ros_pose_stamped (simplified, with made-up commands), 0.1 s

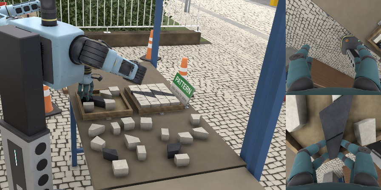R 297 49 889, -1 0 -100, -89 -45 0, 30, tips 19 -23 130, 19 24 131, -19 17 129, -19 -18 129. L 352 405 1090, 0 0 -100, 0 -100 0, 112, tips 19 66 131, 19 -66 131, -19 -66 131, -19 66 131. Base. Camera -761 -1058 1646, 74 52 -44, 60 -80 7
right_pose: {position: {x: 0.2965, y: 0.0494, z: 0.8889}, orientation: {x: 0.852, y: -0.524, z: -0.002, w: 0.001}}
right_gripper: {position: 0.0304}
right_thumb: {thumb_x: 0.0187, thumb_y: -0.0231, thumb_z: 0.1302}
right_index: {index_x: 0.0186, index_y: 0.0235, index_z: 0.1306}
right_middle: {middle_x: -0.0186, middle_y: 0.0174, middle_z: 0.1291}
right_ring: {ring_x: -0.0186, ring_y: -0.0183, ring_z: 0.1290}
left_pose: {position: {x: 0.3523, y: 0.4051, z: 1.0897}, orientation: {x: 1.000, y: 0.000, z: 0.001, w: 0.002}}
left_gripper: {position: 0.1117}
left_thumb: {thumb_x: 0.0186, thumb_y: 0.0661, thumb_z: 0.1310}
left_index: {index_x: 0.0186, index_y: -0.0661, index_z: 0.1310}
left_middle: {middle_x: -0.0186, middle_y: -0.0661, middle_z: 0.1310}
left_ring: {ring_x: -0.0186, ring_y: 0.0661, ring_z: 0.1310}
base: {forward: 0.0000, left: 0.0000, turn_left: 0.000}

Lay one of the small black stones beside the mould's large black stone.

right_pose: {position: {x: 0.2965, y: 0.0492, z: 0.8891}, orientation: {x: 0.853, y: -0.522, z: 0.000, w: 0.001}}
right_gripper: {position: 0.0159}
right_thumb: {thumb_x: 0.0187, thumb_y: -0.0130, thumb_z: 0.1271}
right_index: {index_x: 0.0186, index_y: 0.0072, index_z: 0.1251}
right_middle: {middle_x: -0.0186, middle_y: 0.0070, middle_z: 0.1256}
right_ring: {ring_x: -0.0186, ring_y: -0.0079, ring_z: 0.1255}
left_pose: {position: {x: 0.3522, y: 0.4051, z: 1.0898}, orientation: {x: 1.000, y: 0.000, z: 0.001, w: 0.002}}
base: {forward: 0.0001, left: 0.0000, turn_left: 0.000}
